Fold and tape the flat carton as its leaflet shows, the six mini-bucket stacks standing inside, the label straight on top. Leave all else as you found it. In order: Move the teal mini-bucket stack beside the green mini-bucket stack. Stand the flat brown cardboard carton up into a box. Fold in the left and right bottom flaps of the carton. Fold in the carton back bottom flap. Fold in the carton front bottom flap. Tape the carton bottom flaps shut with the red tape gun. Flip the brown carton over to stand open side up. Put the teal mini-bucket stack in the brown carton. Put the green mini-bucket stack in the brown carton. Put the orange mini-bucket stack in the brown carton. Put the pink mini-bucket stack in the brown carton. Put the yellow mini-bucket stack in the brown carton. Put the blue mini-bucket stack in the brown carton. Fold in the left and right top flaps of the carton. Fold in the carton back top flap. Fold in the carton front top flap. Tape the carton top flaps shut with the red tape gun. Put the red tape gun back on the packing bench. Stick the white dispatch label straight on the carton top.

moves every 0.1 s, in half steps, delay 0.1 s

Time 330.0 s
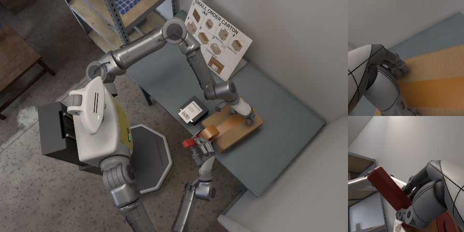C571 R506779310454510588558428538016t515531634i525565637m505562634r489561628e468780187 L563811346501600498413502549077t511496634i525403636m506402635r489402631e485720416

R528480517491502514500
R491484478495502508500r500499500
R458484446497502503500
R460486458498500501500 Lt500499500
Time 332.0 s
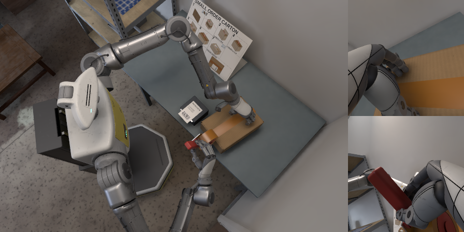C571 R505775305454511588566438542016t515531634i523565636m506562634r489560630e465760185 L563811346501600498413502549078t511496634i525403636m506402635r489402631e488718418

Rt505533487r500498499e502488506 Le499530515
Rt504533487m499491496
R498496501t504533487e501496504 Le498528511
Rt504533487
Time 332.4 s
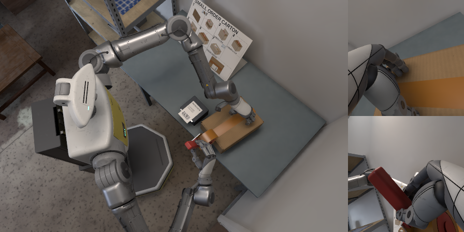C571 R505775305454511588566439543016t515531634i523565636m506562634r488560630e465758186 L563811346501600498413502549077t511495634i525403636m506402635r489402631e488718418

Rt504533487i499476490m500492496 L497514503
Rt504533487
Rt504533487
Rt504534487i496479491
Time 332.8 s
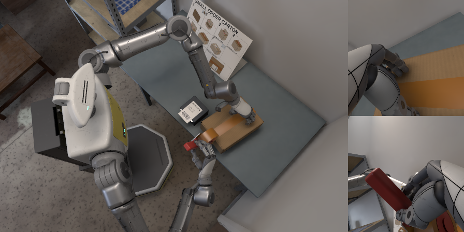C571 R505775305454511588566439543016t515530634i527563636m505562634r488561630e465757186 L563811346501600498413502549077t511496634i525403636m506402635r489402631e488718418

Rt504534487i495480491m500493497
Rt505534487 L497514503
R501498502t505534487 L500514504t500498500 B499501499
R504498500t504534487 B498502498
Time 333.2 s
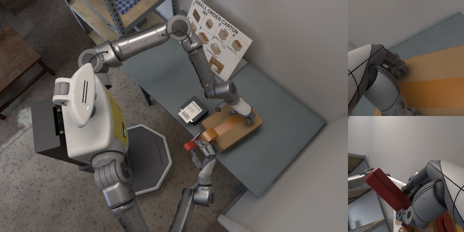C571 R505775305454511588566439543016t515530634i526563636m505562634r488560630e465757186 L563811346501600498413502549078t511496634i525403636m506402635r489402631e489718418

R507496502t504534487i496479491 L502514506497498497500 B497503498
R507496502501498497500t504534487 L504514505t500496500i500502500m500502500 B497504497
R509496501t504534487 L504514505t500493500i500504500m500503500 B496505496
R513498499t504534487 L506514504499498496500t500494500i500503500 B495506496
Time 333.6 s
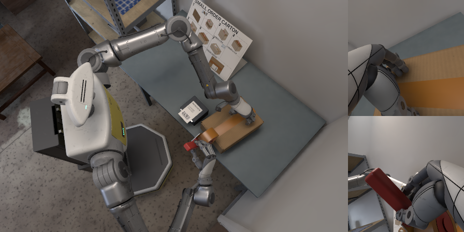C571 R505775305454511588566438543016t515530634i526563636m505562634r488560630e464757187 L563811346501600497413502549078t511496634i525403636m506402635r489402631e488718418

R513498499500498500500t505534487 L508512503t500494501i500501500m500502500 B495507495
R515496499t505534487 L510512505t500496501i500499500m500501500 B495508494
R517496500501498497500t505534487 L512514504497498497500t500497501i500498500 B494508494
R519498499501498497500t505534487 L515514505497496497500t500498500 B493509494
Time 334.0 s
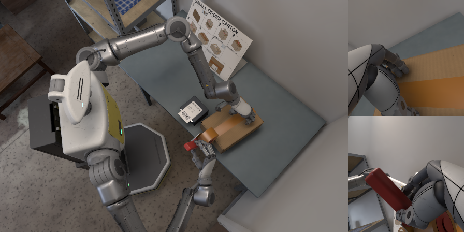C571 R505775305454511588566439543016t515530634i526563636m505562634r488560630e461757189 L563811346501600498413502550075t511496634i525405636m507404635r489402631e487718417

R521498498t505534487i496478490 L515514505 B492510493
R521498498502496499500t505534487 L516514507499498496500i500499500m500499500 B492510492
R522496500t505534487 L516512507499496496500t500498500 B491510492
R525496499499496498500t505535487i491482492r500496499 L517512506 B491511492
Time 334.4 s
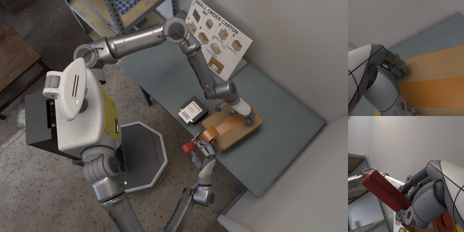C571 R505775305453511588566438543016t515529635i531560635m505561634r488561631e458757192 L563811346501600498413502549076t511496633i525404636m506403635r489402631e486718415

R526498496t506536486m501494497 L519512505497496497500 B491512491
R525498497501498497500t506536487i492481492 L519512505 B490513491
R527496498502496499500t505535487i497478490m500495498 L519512505499496496500 B490513491
R527496498t505534487i498476489r500498500 L519512505499496496500 B490513490
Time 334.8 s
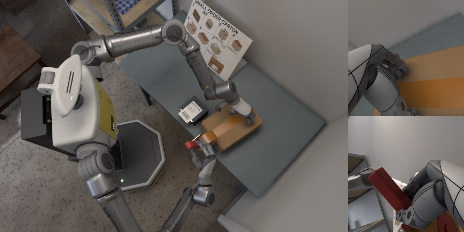C571 R505775305454511588566438542017t515529634i525564636m506561634r488559630e453758197 L563811346501600497413502549077t511496633i525403636m507403635r489402631e484718414

R529498497501496497500t506535487i495478490r500496499 L522514507499496496500 B490513490
R529498497501496497500 L522512507499496496500 B489513490
R529496497499496498500i490482492r501493497 L522512507499496496500 B489513490
R529496497500496500500 L521512505497496497500 B489514490
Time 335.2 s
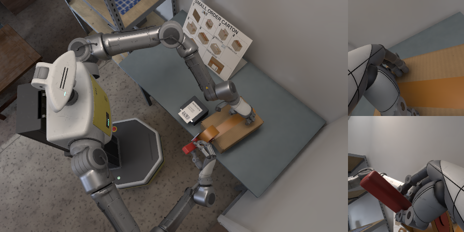C571 R505775305454511588566438543016t515528635i532559635m505561634r488561631e449758202 L563811346501600498413502549077t511496633i525403636m507402635r489402631e481718411

R529498497i491481491 L521512505497496497500e504520477 B489514490
R527496498501498497500m501496498r500498499 L521512505499496496500 B490513490
R527496498501496497500 L523514504499494496500 B490513490
R529498497t506535486i504476489r500501501 L525514503t500501501i500499500 B489514490
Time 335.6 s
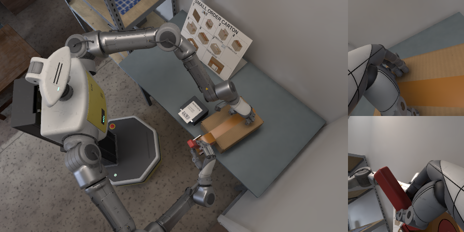C571 R505775305454511588566438542017t515529635i517564636m505561634r489555629e444759208 L563811346501600498413502550076t511495633i525403636m507402635r489402631e478718408

R527498498499496498500t505535486 L523512504497496497500 B489513490
R525496499499496498500t505535486i503475489 L521512505497494497500 B490512490
R526496496500496500500t505534487m500494498r500498499 L520514503499494496500 B491512491
R526498496t505534487 L520514501t500501500 B491512491
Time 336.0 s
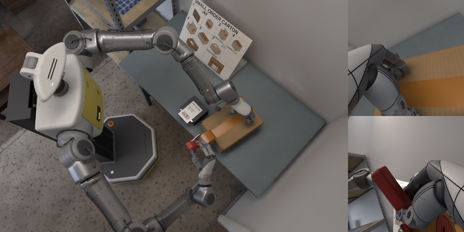C571 R505775304454511588566438543017t515530634i527564636m507562634r489559631e440759214 L563811346501600497413502550077t511495634i525403636m507402635r489402631e475720406

R523496500501498497500t506535487i492481492r500492497 L519514504497496497500 B491512491
R523496498501498497500 L519514504497494497500 B491511492
R521496498501496497500 L516514502 B492510493
R519498499i495479490m499496498r500495498 L514514503499496496500 B492510493
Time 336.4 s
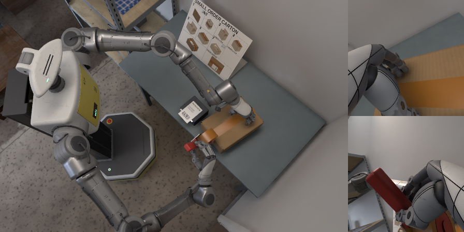C571 R505775305454511588566438542017t515528634i525563636m506560634r489557630e437760220 L563811346501600498413502550077t511496634i525403636m507402635r489402631e473725405

R519498499500498500500 L514514503497494497500 B493509493
R517496500500498500500 L512512504 B494508494
R515496499t506535487i501476490m500497499r500498499 L510512503 B494507495
R513496499501498497500 L508514503499496496500 B494507495
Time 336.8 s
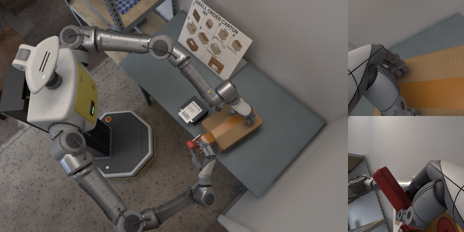C571 R505775304454511588567439542017t515529634i519564636m505561634r489555630e435761225 L563811346501600497413502550078t511497634i525403636m507402635r489402631e470730404

R511496500t506535487 L505512502 B495506495
R509498501t505535487i503475489 L505514502 B496505496
R509498501500498500500t505535487 L503514501497498497500t500499501 B497504497
R506496500t505535487 L501514502 B498503498
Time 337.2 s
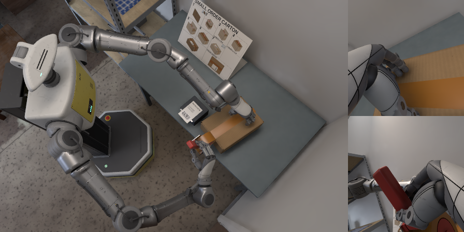C571 R505775304454511588566438542017t515529634i525564636m505561635r489557630e433761229 L563811346501600498413502550078t511497634i525403636m507402635r489402631e468733402

R503496503t506535487i493481492m500496498r500494497 B498502498
R501498502t506536486i491485493r500491496 L499514503t500498500
hold
Ri495479490r500496498
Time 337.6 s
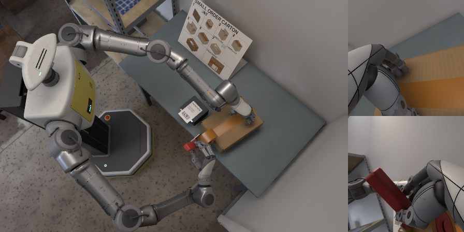C571 R505775304454511588566439543017t515529635i526563636m505561634r489557630e433761231 L563811346501600498413502550078t511497634i525403636m507402635r489402631e467734401

hold
hold
R479494491 L493478505500500500500t500499500i500498500m500498500r500498500
R459490484500502500500t506534487i498476489 L495452504m500497500
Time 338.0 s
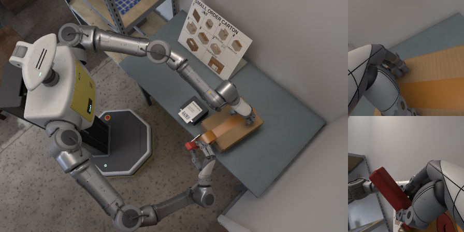C571 R504775304454511588566439543017t515530634i523564636m505561634r489557630e433761230 L563811346500600498413501550078t511496634i525403636m507402635r489402631e467734401

R448488499497506508500 L500422506t500501500m500498500
R444490528491512514500 L500404511t500502500
R450492554487516522500t506535487i495478490 L505394518e501450502
R458496568484518525500 L507400519
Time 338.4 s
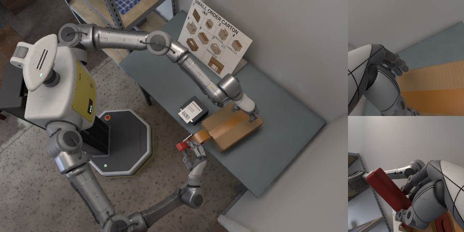C571 R494773306459512590574447541017t515529634i527562636m505561635r489559631e423757222 L564795347501600498413501550080t511497634i525401636m507400635r489400632e468724405

R462498573485520527500 L508420514
R463498572485520527500 L504444511
R462498573485520527500 L498470507
R459496576484518525500 L495486504
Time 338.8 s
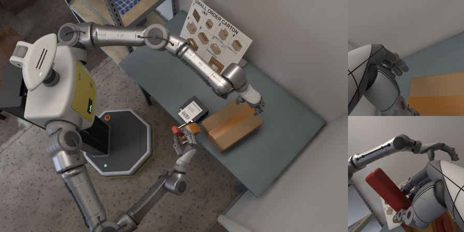C571 R487774321469515594588468535017t515529634i527562636m505561635r489559631e415753216 L567780349500600498413501550081t511498634i525401636m507400635r489400631e467716406

R454498582488512518500
R452502587493504509500
R448506593497496503500
R448506597498492501500 L494500502
